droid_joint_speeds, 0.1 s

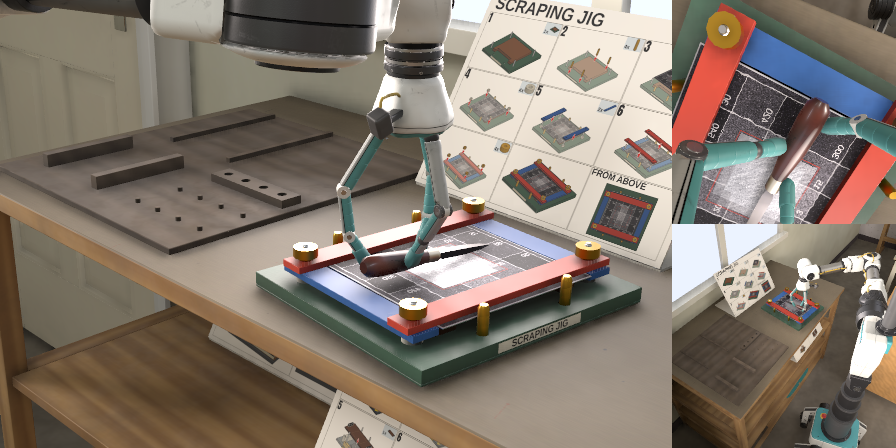R joints 56 90 -63 121 85 -83 -34, 415 -495 61, -1 0 -100, 42 91 -1, 44, tips 0 -3 196, 36 23 199, -33 23 199. Torso joints 373. Base. Camera -529 -984 508, 80 49 -36, 52 -85 0

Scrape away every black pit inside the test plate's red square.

[0.00, 0.00, 0.00, 0.00, 0.00, 0.00, 0.00, 0.75, 0.000, 0.000, 0.000, 0.000, 0.000, 0.000, 0.000, 0.000, 0.000, 0.000, 0.000, 0.000, 0.00]
